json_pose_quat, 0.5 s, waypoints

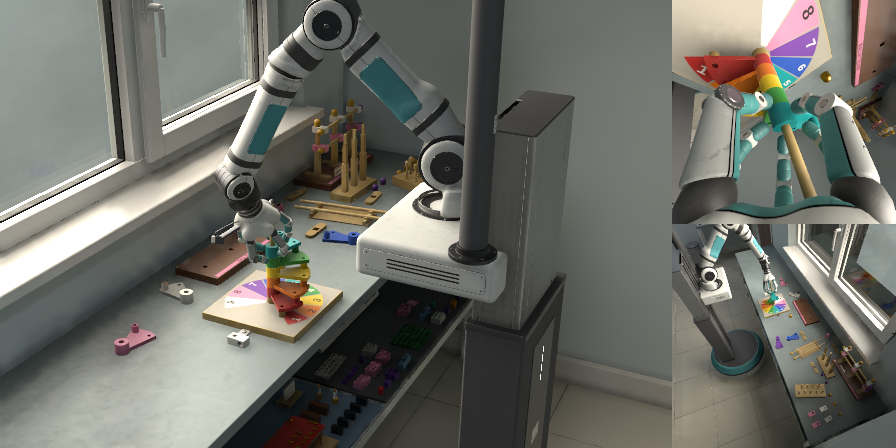R 493 -15 894, -1 -54 -84, -1 -84 54, 51, tips 0 -35 146, 25 -8 146, 19 26 147, -20 26 147, -27 -8 146. Base. Camera -567 1715 1865, 42 -81 -41, -89 -46 0
{"arm": {"position": [0.493, -0.015, 0.894], "rotation": [0.280, 0.960, -0.005, -0.005], "gripper": 0.051, "thumb": [0.000, -0.035, 0.146], "index": [0.025, -0.008, 0.146], "middle": [0.019, 0.026, 0.147], "ring": [-0.020, 0.026, 0.147], "little": [-0.027, -0.008, 0.146]}, "base": [0.000, 0.000, 0.000]}

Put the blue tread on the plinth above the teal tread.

{"arm": {"position": [0.497, 0.021, 0.939], "gripper": 0.060, "thumb": [0.000, -0.039, 0.146], "index": [0.036, -0.012, 0.146], "middle": [0.022, 0.030, 0.147], "ring": [-0.022, 0.030, 0.147], "little": [-0.037, -0.011, 0.146]}}
